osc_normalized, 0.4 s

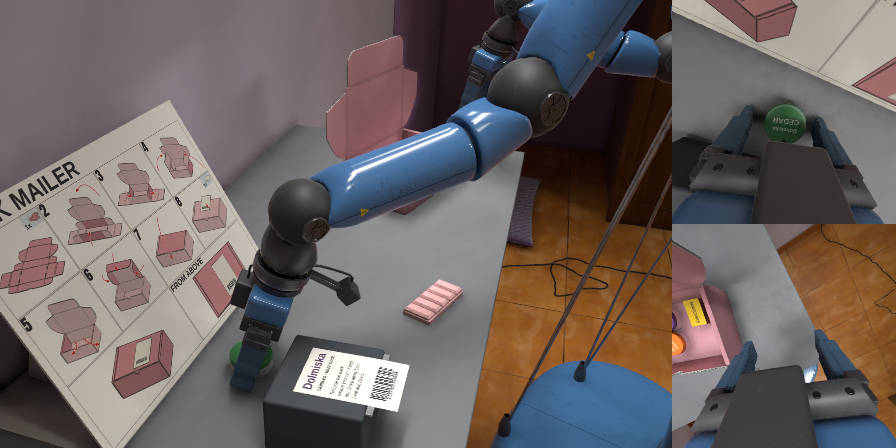R 476 -117 122, 26 0 -97, 0 -100 1, 84. L 374 706 18, 26 16 -95, 51 -86 0, 84. Base. Camera -113 1183 575, 52 -71 -47, -80 -60 1

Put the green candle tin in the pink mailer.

[0.000, 0.000, 0.000, 0.000, 0.000, 0.000, -0.79, 0.000, 0.000, 0.000, 0.000, 0.000, 0.000, 0.00, 0.000, 0.000, 0.000]
